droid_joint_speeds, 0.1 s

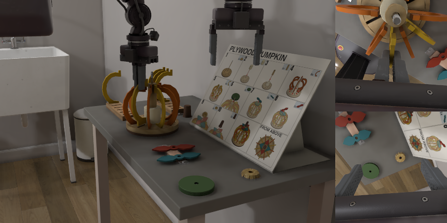R joints 127 46 -136 94 -71 24 -117, 515 -318 1022, 0 0 -100, 93 -38 -1, 95. L joints 108 4 -120 105 -58 10 38, 383 -22 914, 0 0 -100, 48 -88 0, 5. Torso joints 757. Base. Camera -16 -1044 1146, 42 87 -28, 90 -44 0

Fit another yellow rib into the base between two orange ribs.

[0.00, 0.00, 0.00, 0.00, 0.00, 0.00, 0.00, 0.14, -0.04, -0.01, -0.03, -0.03, 0.02, -0.03, -0.02, 1.00, 0.000, 0.000, 0.000, 0.00]
